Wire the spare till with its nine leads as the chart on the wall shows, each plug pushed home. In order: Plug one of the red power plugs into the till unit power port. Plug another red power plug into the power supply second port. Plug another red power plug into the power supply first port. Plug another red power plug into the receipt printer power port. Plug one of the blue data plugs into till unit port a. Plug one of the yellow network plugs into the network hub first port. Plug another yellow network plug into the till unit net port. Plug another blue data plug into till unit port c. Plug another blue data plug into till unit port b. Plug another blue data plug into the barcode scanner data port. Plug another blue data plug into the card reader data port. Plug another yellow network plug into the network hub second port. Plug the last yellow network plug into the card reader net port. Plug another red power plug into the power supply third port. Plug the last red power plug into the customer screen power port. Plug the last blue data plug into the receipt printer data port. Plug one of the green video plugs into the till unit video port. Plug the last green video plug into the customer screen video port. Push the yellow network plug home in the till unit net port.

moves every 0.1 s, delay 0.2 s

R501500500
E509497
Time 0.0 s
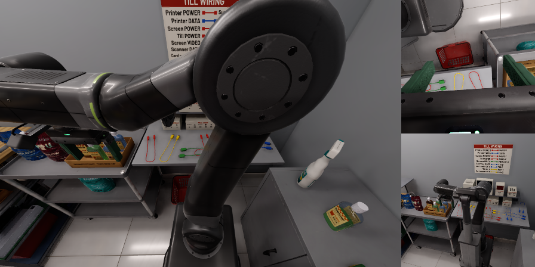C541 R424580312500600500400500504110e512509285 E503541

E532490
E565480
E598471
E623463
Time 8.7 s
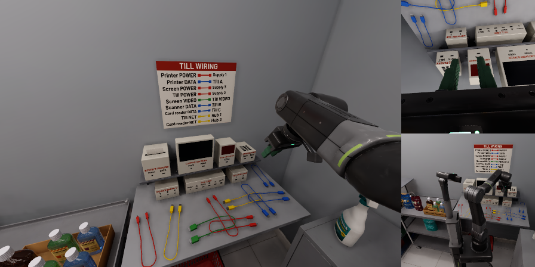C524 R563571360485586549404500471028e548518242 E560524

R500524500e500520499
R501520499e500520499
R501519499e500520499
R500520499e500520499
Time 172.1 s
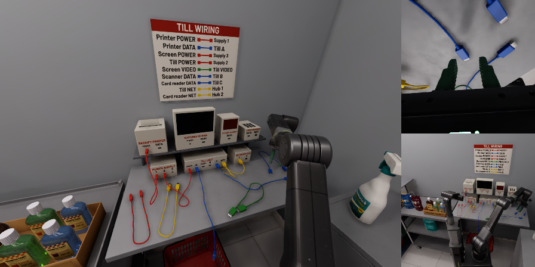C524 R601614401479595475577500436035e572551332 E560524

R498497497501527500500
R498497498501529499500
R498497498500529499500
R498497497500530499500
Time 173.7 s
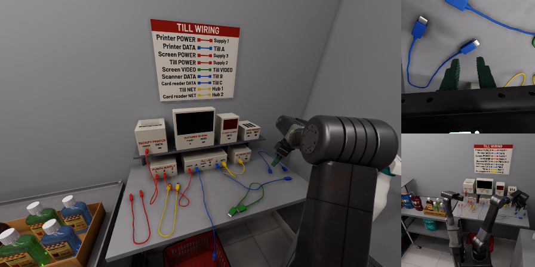C524 R598611399484596522420500440027e566529306 E560524

R497499497499530500500
R497499498499530500500
R498499497499530499500
R498500496499529499500
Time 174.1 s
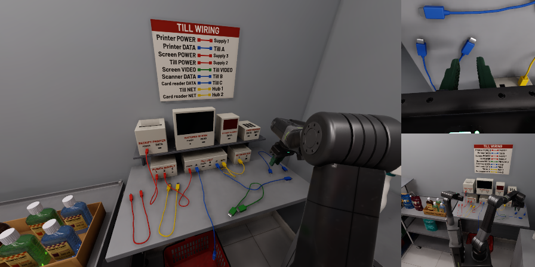C524 R597611398493596526403500477027e563527303 E560524

R497501497500526500500
R497502498500521500500
R497501498500515500500
R499501498500508500500
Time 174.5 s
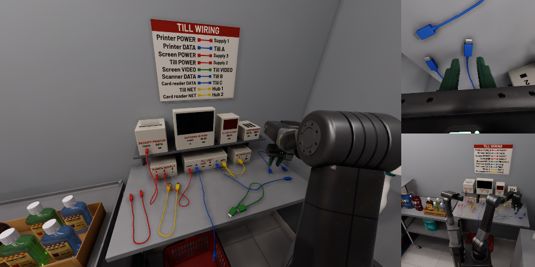C524 R596611397506597525402500522027e559526301 E560524

hold
hold
hold
R500509501
R501518504
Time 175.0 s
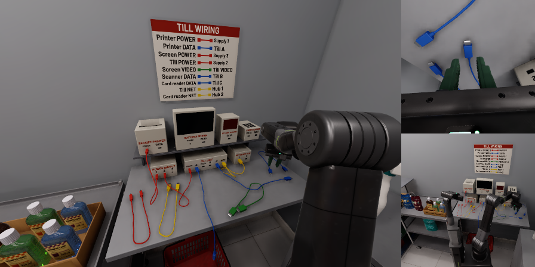C524 R595612397508597525404500529027e558526301 E560524

R502523505
R502523505
R501519503
R501513502
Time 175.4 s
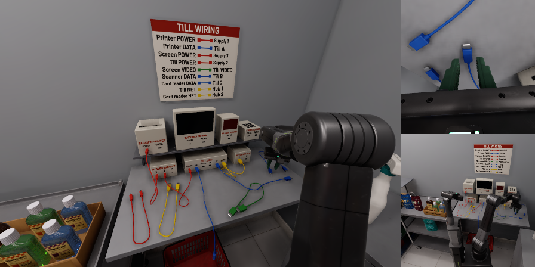C524 R596620399508597524404500528027e560529306 E560524

R501506501
hold
hold
R499499498500500501473
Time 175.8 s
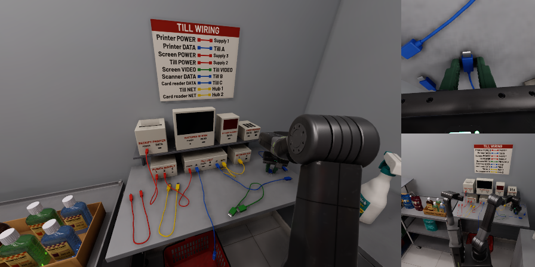C524 R596625400508597525404500528027e560530308 E560524

hold
R500499499
hold
hold
